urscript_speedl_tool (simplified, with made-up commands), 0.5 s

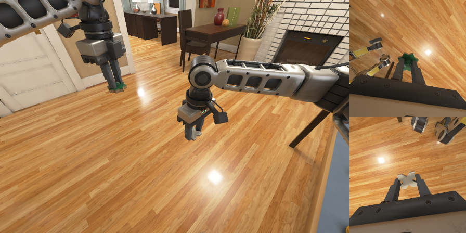R 63 339 294, 0 100 0, -73 0 -68, 40. L -182 196 374, 0 100 0, 33 0 95, 20. Base. Camera 443, 0 67 74, 100 0 0

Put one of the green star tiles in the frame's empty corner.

right: speedl(in_tool([0.002, -0.001, 0.000, 0.00, 0.00, 0.00]), a=5)
right: rq_move(184)
left: speedl(in_tool([-0.002, 0.000, 0.000, 0.00, 0.00, 0.00]), a=5)
left: rq_move(255)
set_base([0.153, -0.008, -0.203])
